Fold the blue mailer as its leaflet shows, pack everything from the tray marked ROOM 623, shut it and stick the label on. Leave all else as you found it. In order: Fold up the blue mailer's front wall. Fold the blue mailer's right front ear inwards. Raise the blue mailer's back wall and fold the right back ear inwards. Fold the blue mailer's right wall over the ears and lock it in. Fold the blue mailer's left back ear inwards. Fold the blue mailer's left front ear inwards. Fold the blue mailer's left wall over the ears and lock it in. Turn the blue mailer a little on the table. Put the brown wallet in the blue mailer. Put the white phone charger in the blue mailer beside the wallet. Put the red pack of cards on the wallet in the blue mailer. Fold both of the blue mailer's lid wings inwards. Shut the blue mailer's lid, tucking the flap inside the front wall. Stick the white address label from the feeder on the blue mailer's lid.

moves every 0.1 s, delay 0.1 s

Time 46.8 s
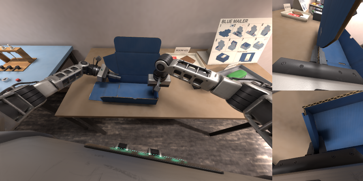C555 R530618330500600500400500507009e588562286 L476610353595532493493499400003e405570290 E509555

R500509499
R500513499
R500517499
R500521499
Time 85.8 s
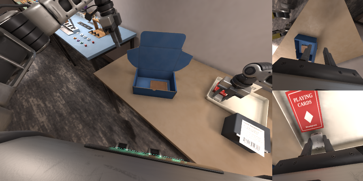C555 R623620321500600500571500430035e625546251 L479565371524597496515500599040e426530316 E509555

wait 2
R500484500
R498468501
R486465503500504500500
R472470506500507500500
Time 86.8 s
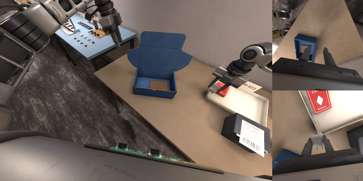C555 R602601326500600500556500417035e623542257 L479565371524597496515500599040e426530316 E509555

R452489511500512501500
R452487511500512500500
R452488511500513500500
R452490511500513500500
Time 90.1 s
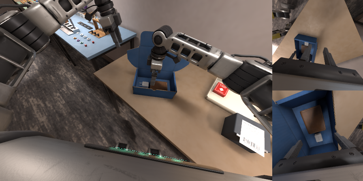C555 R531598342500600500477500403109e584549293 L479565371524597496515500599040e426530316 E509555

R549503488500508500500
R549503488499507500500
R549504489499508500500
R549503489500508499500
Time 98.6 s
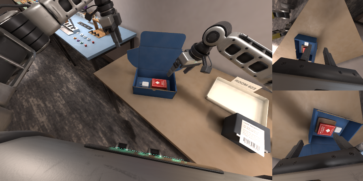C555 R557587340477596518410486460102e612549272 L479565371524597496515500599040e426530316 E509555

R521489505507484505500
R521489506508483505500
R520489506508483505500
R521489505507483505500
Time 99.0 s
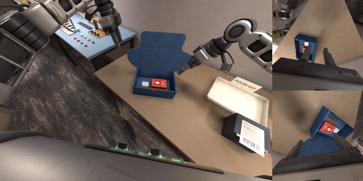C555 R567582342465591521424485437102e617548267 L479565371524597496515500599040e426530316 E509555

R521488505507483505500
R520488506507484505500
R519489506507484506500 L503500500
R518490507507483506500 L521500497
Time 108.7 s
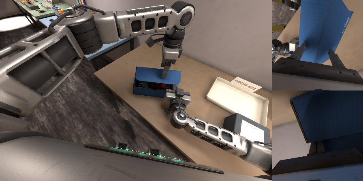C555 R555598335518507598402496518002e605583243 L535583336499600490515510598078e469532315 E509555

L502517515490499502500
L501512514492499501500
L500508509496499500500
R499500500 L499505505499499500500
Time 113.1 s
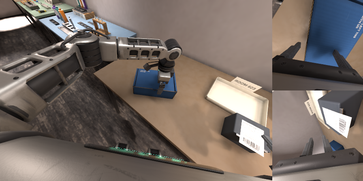C555 R613585260520527594470593480030e625503211 L534604333501600505515495599110e464540316 E509555

R490507464497499490500
R495504483
R498502496
hold
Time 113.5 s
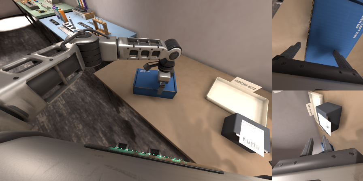C555 R610588247522528593481595476030e626508212 L534604333501600505515495599110e463540316 E509555

R500501500
hold
hold
R500509502502500498500 L499497499
R500523504504500496500 L499485500
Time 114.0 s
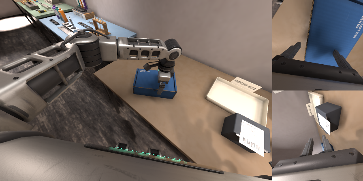C555 R610588247522528594481595476030e627511212 L534604333501600505515495599110e463540316 E509555

R501530505506500495500 L501475508498500500500
R501530506507501495500 L502472519
R502524510505501496500 L503473528498500500500
R504515516 L503474532
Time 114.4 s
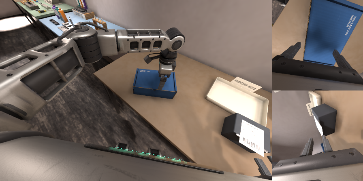C555 R610601250524517596488598486030e630530214 L534593339501600503515497599110e466535316 E509555

R505507518 L503475533499500501500
R504502516500500500500 L503475534499499501500
R503500510 L502482525499499500500
R501500504
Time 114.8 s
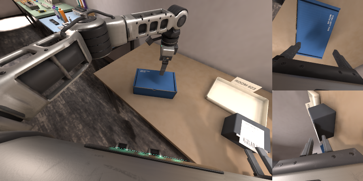C555 R612603257524516596489598487030e630530214 L536582353500600500514500599110e477529313 E509555

L500499502
R500500500 L500500501
hold
R500500500500500500470 L500500500500500500460
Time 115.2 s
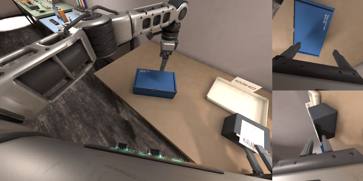C555 R612603257524516596489598486030e630530214 L536582354500600500514500599110e477529312 E509555

L500500500500500500460
L500500500500500500460
L500500500500500500460
L500500500500500500460
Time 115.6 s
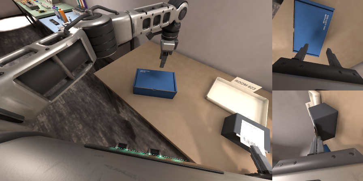C555 R612603258524515596489599487000e630530214 L536582354500600500514500599022e477529312 E509555

L500500500500500500467
hold
hold
hold
R500495499500500500500
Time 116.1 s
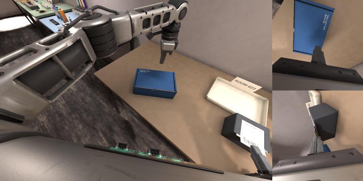C555 R612603258524515596489599487000e630530214 L536582354500600500514500599000e477529312 E509555

R500486498500500499500
R499473496502500498500
R498463496504500496500
R497467510504499496500
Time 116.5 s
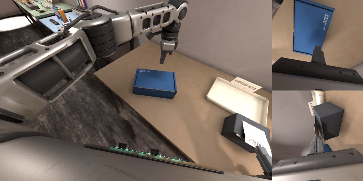C555 R612592256525512596493599490000e629521212 L536582354500600500514500599000e477529312 E509555

R497478532503497498500
R497487547501495500500
R497492551500494500500
R496494552500494500500
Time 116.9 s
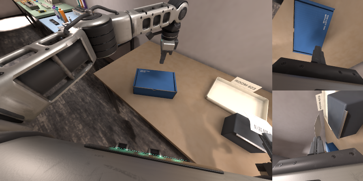C555 R610585274519509598495600492000e628514211 L536582354500600500514500599000e477529312 E509555

R497495553499494501500
R497496554499494501500
R497496554499494500500
R497496554498494500500
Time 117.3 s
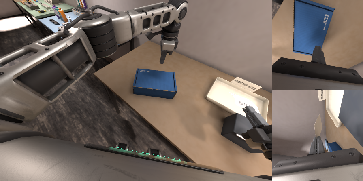C555 R609583295511510599495599491000e629518211 L536582354500600500514500599000e477529312 E509555

R497496553498495501500
R493496552499495501500
R488497551499494501500
R476500542499493501500
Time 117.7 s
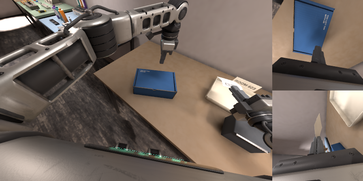C555 R606581318502511599495599489000e630528217 L536582354500600500514500599000e477529312 E509555

R461503529499493500500
R451506517499494500500
R446506509499494501500
R445506505499494501500e496526523
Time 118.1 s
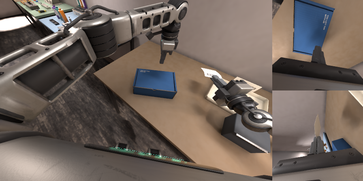C555 R588582329492513599496599487000e630541225 L536582354500600500514500599000e477529312 E509555

R446507505499495500500
R446506505499495500500
R445507504498494500500
R446507505499494500500
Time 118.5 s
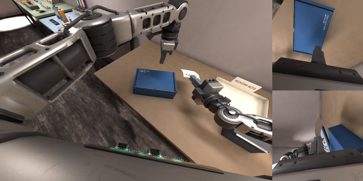C555 R564585331484514598496599485000e626555237 L536582354500600500514500599000e477529312 E509555

R446506505499494501500
R447506505499494501500
R447506505499494500500e475525532
R461504503499496500500e480517524
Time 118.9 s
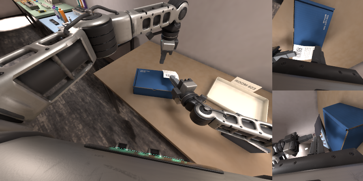C555 R540588333475515596497599483000e616568251 L536582354500600500514500599000e477529312 E509555

R483502501500498500500e491507510
L500500500
hold
R500500500
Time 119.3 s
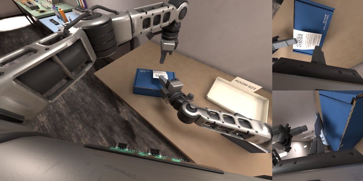C555 R533589334472516595498599483000e613569253 L536581354500600500514500599000e477529312 E509555

R499505499
R499512498500501500500
R499515497 L500510499
R500514497 L500526497
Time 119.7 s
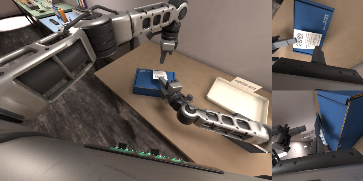C555 R532592333473516595498599483000e612572252 L536582354500600500514500599000e477530312 E509555

R500512498 L499536496500501500500e495516501
R500511498 L499537496e497516500
R499510498 L500531497e498514498
R500509498 L500522499
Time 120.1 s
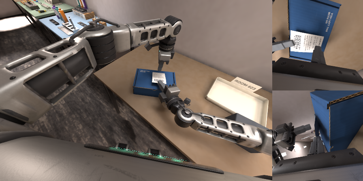C555 R532597332473516595498599483000e611574251 L535597352500600500515500599000e476537312 E509555

R500506499 L500515500
L500513499
L500510500
hold
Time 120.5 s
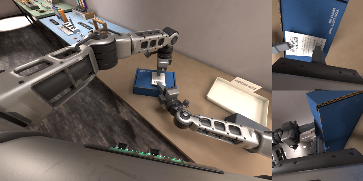C555 R532599332473516595497599483000e611574251 L536603352500600500515500599000e477539312 E509555

hold
R500501500500500500512
R500500499
hold
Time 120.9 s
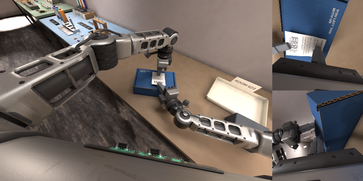C555 R532599332473515595497599484012e611574251 L536603353500600500515500599000e477539312 E509555

hold
R501501497499500500500
R503501488
R507501480 L500505500
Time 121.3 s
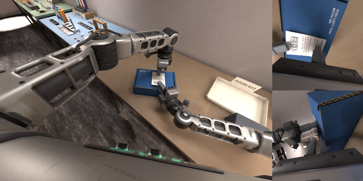C555 R532599331473515595497599483012e612574249 L536603353500600500515500599000e477539312 E509555

R512500477 L500497500
R516497479 L499490496
R522495484 L497490482
R527493490 L495497469
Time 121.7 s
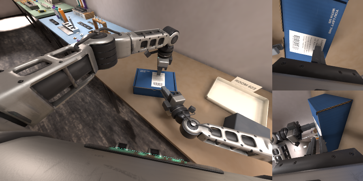C555 R538598321473516595497598483012e618569240 L535600351500600500515500599000e472538314 E509555

R530494492e518473484 L496509477
R531494492 L498517492
R531494493 L500513499
R528494493
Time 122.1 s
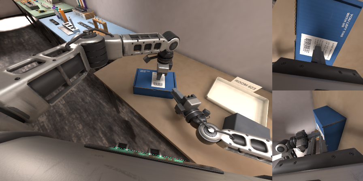C555 R552595318473516595497598483012e626557233 L534603343500600500515500599000e468541315 E509555

R518497496
L500505500
L500497500
L500488497
